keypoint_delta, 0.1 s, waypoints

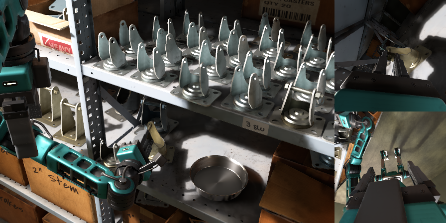R -215 336 463, 0 100 0, 23 0 -97, 94. L -57 603 790, 21 0 98, 38 92 -8, 22. Camera 684, 0 55 84, 100 -1 0

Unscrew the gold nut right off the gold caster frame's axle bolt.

R500500500 L500501500490487502510510497
